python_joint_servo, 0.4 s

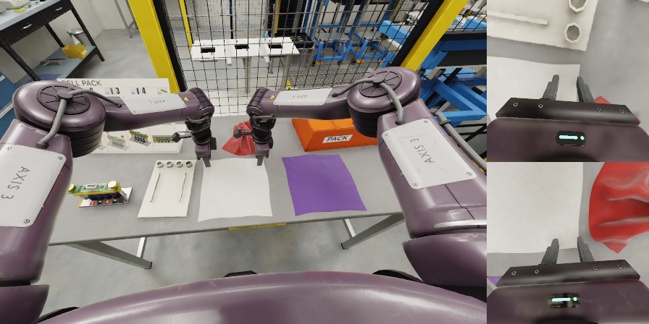R joints 96 12 -126 64 -60 19 57, 589 -118 26, 0 0 -100, 100 -2 0, 36. L joints 96 7 -127 60 -60 23 56, 595 91 36, 0 0 -100, 100 -3 0, 35. Torso joints 769. Base. Head -6 53. Camera 132 -8 622, 60 -6 -80, -10 -100 0
right.servo_j([1.667, 0.203, -2.203, 1.111, -1.039, 0.339, 0.992])
right.gripper.move(0.036)
left.servo_j([1.678, 0.117, -2.220, 1.043, -1.049, 0.400, 0.973])
left.gripper.move(0.035)
torso.move(0.769)
base.move(0.000, 0.000, 0.000)
head.move(-0.099, 0.919)

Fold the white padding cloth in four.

right.servo_j([1.630, 0.198, -2.191, 1.083, -1.036, 0.319, 0.976])
left.servo_j([1.633, 0.102, -2.230, 1.005, -1.024, 0.384, 0.966])
torso.move(0.771)
